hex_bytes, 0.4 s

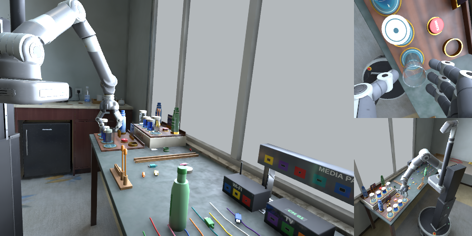R -400 285 1242, 6 100 0, 100 -6 5, 60, tips 0 -42 176, 30 41 178, 0 41 178, -30 41 178. Base. Camera 421, 1 15 99, 100 -8 0

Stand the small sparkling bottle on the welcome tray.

5EF9496477FA80681B8F78007E380080081F80080082D801800818800800800800
